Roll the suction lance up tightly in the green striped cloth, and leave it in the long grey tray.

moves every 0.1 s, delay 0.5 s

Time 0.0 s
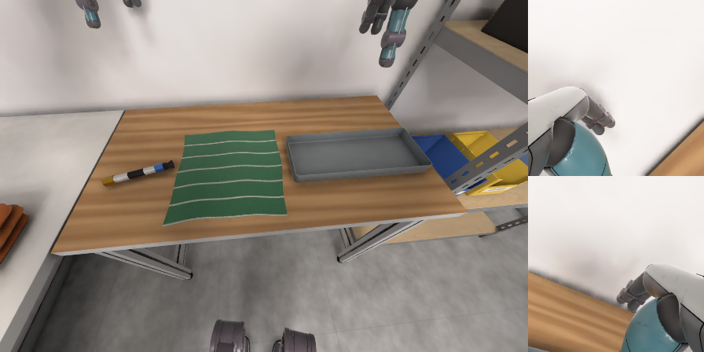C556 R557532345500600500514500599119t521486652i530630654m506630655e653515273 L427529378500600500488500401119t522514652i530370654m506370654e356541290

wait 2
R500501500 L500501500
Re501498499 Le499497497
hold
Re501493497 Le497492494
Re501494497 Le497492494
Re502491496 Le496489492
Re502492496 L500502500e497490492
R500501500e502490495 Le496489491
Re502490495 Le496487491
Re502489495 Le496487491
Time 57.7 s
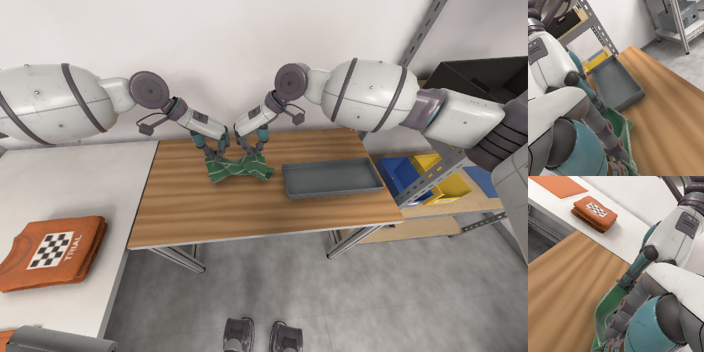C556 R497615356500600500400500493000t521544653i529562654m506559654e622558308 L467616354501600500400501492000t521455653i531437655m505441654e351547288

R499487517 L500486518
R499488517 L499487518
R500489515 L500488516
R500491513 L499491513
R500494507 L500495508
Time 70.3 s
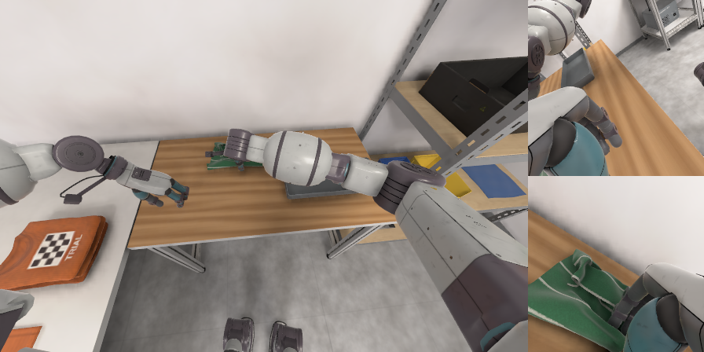C556 R483652374500600502498498600032t521527654i530579655m506581655e594598307 L429636318500600500400500492044t521474654i530410655m506410654e334539243

Rt500505499i500498499m500494500
Rm500494500
Rm500494499
Rt501509498i500495499m500497498
Rt501519496i500489497m500495497
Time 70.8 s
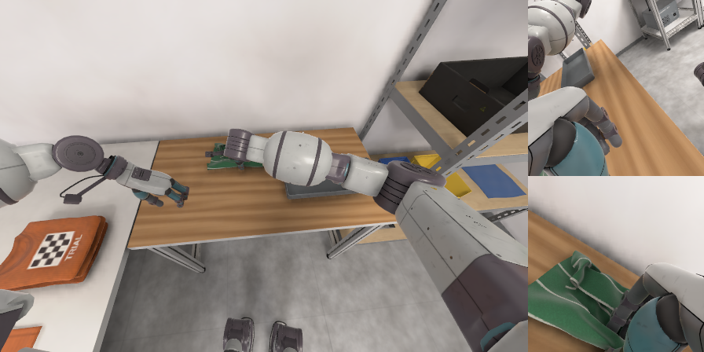C556 R483652374500600502498498600019t521532654i530571655m506574655e594598307 L429636318500600500400500492044t521474654i530410655m506410654e334539243

Rt502528492i499484494m501492495
Rt503531491i499482493m501491496
hold
Ri499482493m500491496
Rt503531491
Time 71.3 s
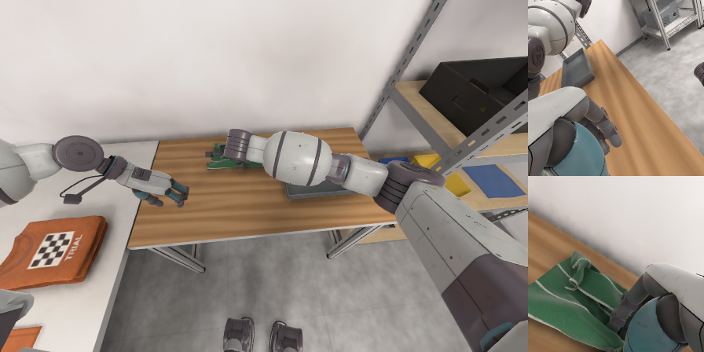C556 R483652374500600503498497600018t521532654i530570655m506570656e594598307 L429636318500600500400500492044t521474654i530410655m506410654e334539243

hold
hold
hold
hold
hold
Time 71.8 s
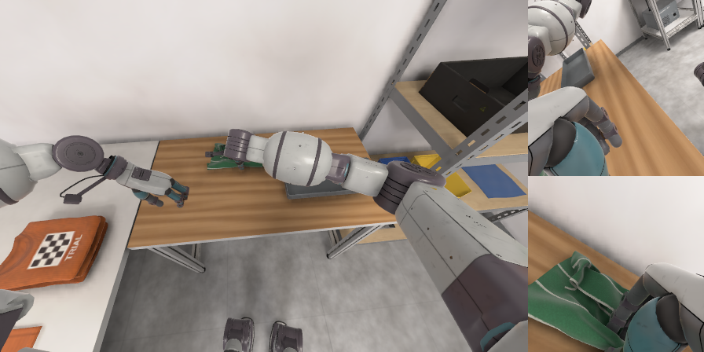C556 R483652374500600503498497600017t521532654i529569655m506570655e594598307 L429636318500600500400500492044t521474654i530410655m506410654e334539243

hold
R501499500i500482493
R501492499
R500487499t503532491
R500487499m501490496
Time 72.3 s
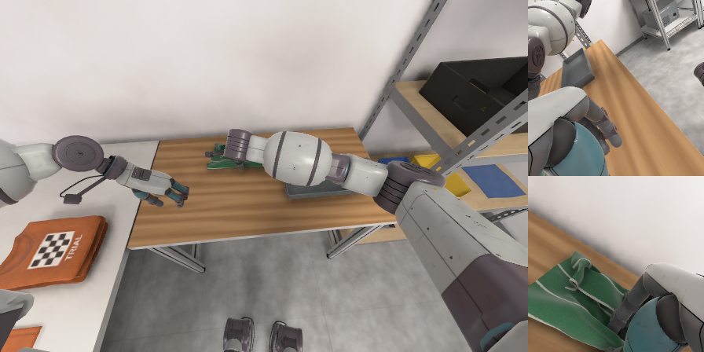C556 R483652374500600503498497600017t521532654i529569655m505570655e594598307 L429636318500600500400500492044t521474654i530410655m506410654e334539243

R500492498t503532490i500481492
hold
hold
hold
hold
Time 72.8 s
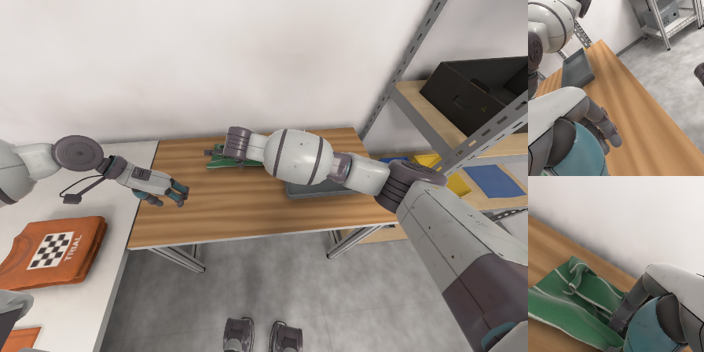C556 R483649373500600503498497600016t521533654i529570655m505570655e594597306 L429636318500600500400500492044t521474654i530410655m506410654e334538242

hold
hold
hold
R500492497499499500500
R501483492498498500500e505491503
R501470485497498500500e507486505
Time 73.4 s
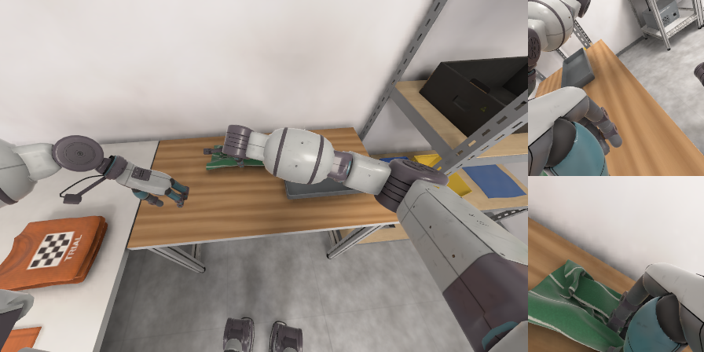C556 R483648373500600503498497600016t520533654i531569655m506571656e594597307 L429636318500600500400500492044t521474654i530410655m506410654e334539243

R502462478496498500500e508484506
R502457472495498500500e508484506
R503457467494497500500e507484506
R503459463494498499500e506486505
R503463460494498499500e503489504
R503466457494499499500e501491504
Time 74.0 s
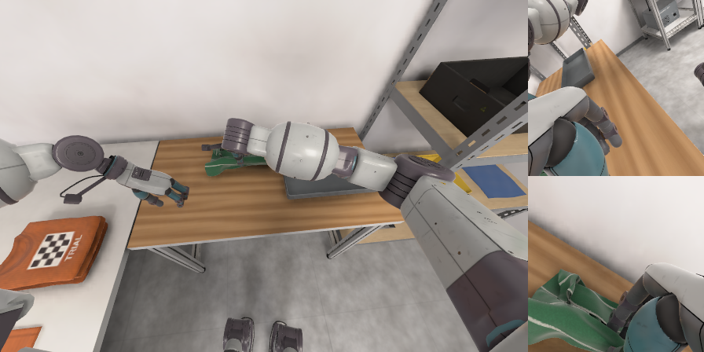C556 R483640369500600501496499600016t520533654i531569655m506571656e596594308 L429636318500600500400500492044t521474654i530410655m506410654e334539243

R503469454494499499500e500493503
R503472452494500499500e501483507
R503472452494500499500e505463514
R504473452493500499500e507445519
R504473452493500499500e506436519
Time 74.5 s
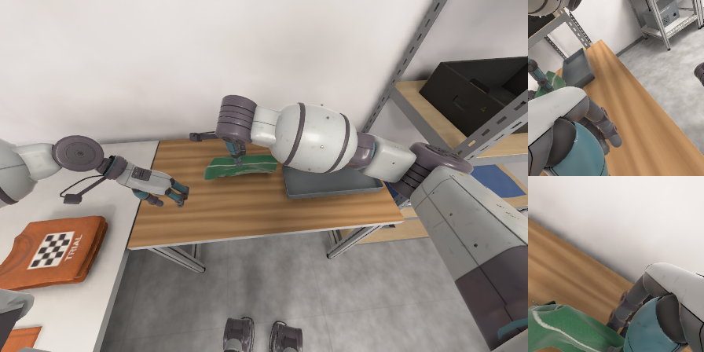C556 R485619351500600492492508599016t520533654i531569655m506571656e600587310 L429636318500600500400500492044t521474654i530410655m506410654e334539243

R504477453494500499500e504434516
R503482455494500499500e501435513
R503495459495500499500e499452509
R502507466495500500500e497480503
R501518480e498504500
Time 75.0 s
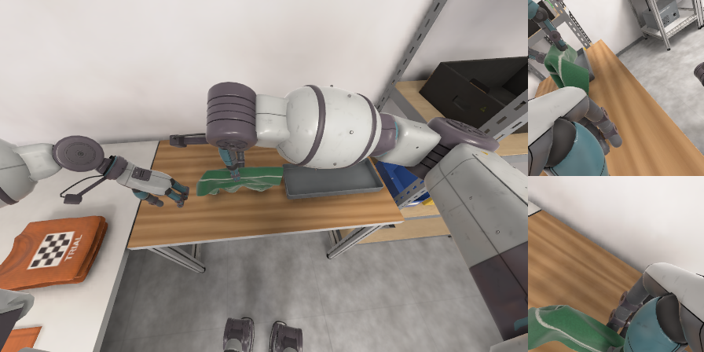C556 R487605326501599483492517598016t520533654i531569655m506571656e602573315 L429636318500600500400500492044t521474654i530410655m506410654e334538243

R500521495
R500522509
R499518519500500499500
R498514527502500500500
R497513531504500500500
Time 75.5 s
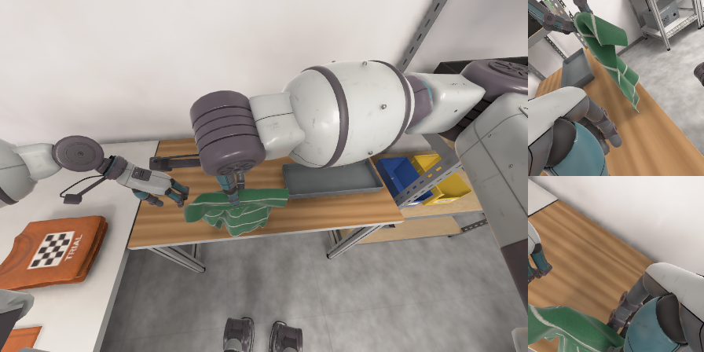C556 R489602306501597477492523597016t520533654i531569655m506571656e603549321 L429636318500600500400500492044t521474654i530410655m506410654e334539243

R498516534505500501500e504504497
R497521534505500501500e503505498
R498528536505500501500e502510497
R497534536505500501500m500488495e501523495
R497538537506500501500e500528494
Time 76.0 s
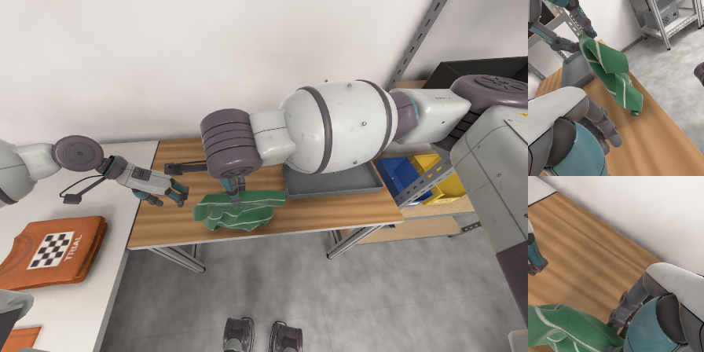C556 R488612313502597477492523597016t520533654i531569655m506571656e603554319 L429636318500600500400500492044t521474654i530410655m506410654e334538243

R497538536506500501500e498525495
R498537537507500501500e497519496
R497536536507500501500i498481493e496517497
R497534532506500501500e495516497
R498529528505500501500t504533490e495514498
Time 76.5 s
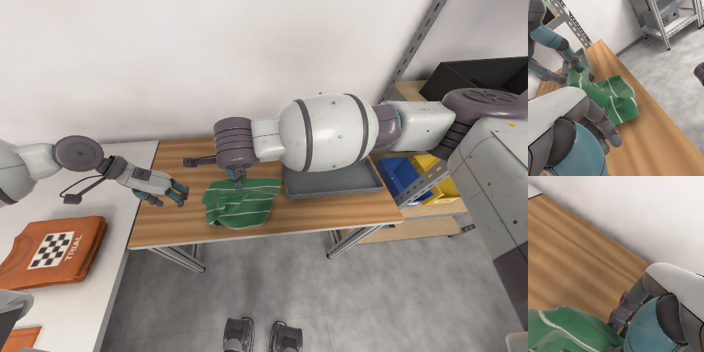C556 R486625332501599485492515598016t520533654i531569655m505571656e604559318 L429636318500600500400500492044t521474654i530410655m506410654e334539243

R499524523504500501500e496511498
R499520519504500501500e496510498
R498515516504500501500i500480492e496508499
R499513512e496507499
R499509506502500500500
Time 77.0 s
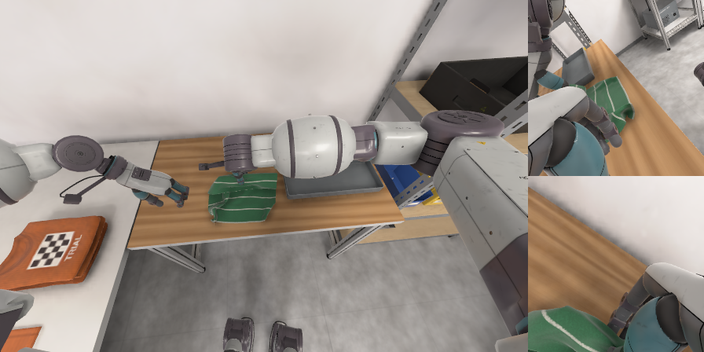C556 R485643350501600494492506599016t520533654i529569656m505570656e602569316 L429636318500600500400500492044t521474654i530410655m506410654e334539243

hold
Rm501488495
R500500500
hold
hold
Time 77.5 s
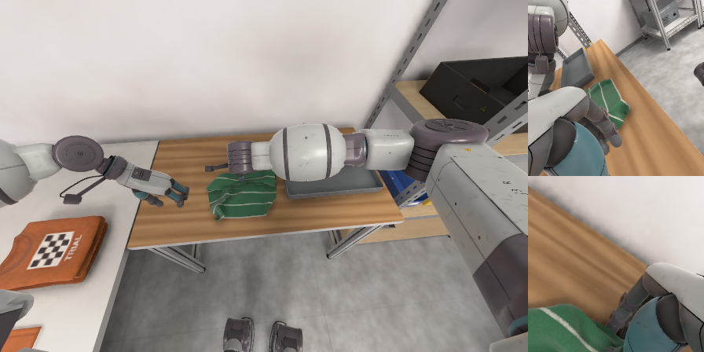C556 R484652358500600499492501600016t520532655i531568655m505570656e600574316 L429636318500600500400500492044t521474654i530410655m506410654e334539243

Rt503531491i498485494m501491496
Rt502517496i498499498m501503499
Rt501501498i499514500m500514498
Rt501495499i500517500m500514499
Rt501492499i499518499m500516499
Ri499511499m500508500
Rt500498500i499504499
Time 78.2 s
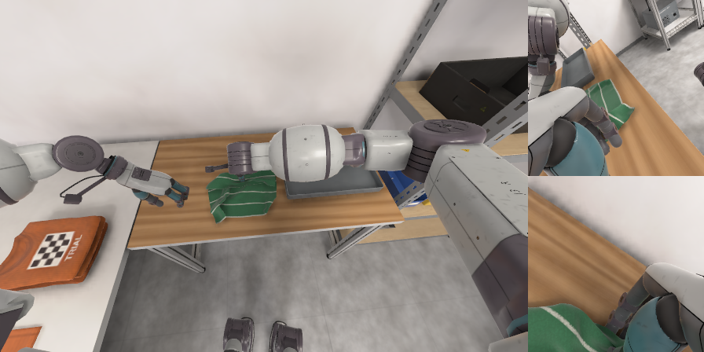C556 R484652359500600500492500600016t520532655i532567655m505570656e600574316 L429636318500600500400500492044t521474654i530410655m506410654e334539243

hold
hold
R500499500
hold
R500499500
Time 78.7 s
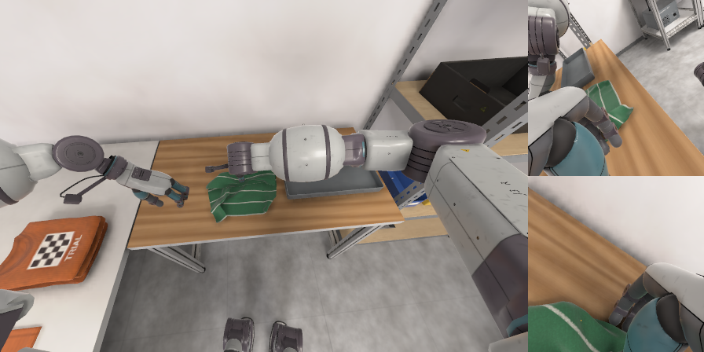C556 R484652359500600500492500600040t521528653i530588654m506589654e600574316 L429636318500600500400500492044t521474654i530410655m506410654e334539243

hold
R500499500
R500495500 L502500500
R500487500 L506501500500500499500
R501478498500497500500t500498500i500502500m500501500 L511502499
R504471494500491500500e515478501 L517503498500500499500
R509473489500483500500e525473497 L523503497500501498500
